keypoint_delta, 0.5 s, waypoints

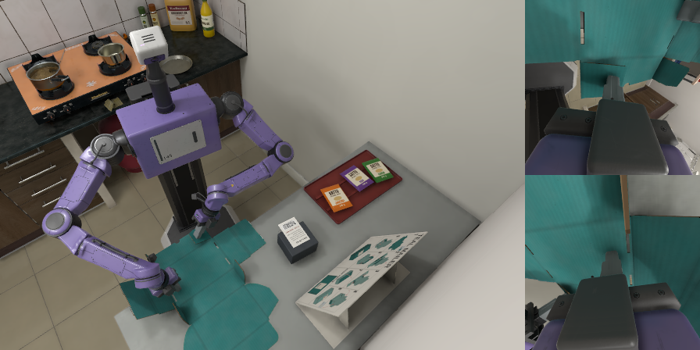R -324 1200 421, 21 96 16, -76 27 -59, 0. L -269 1181 629, -45 82 -35, -65 -57 -49, 0. Base. Camera 1215, 0 78 62, 100 1 0

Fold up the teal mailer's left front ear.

R501517498499500501499500501 L536477524496497497502502502 B500500500
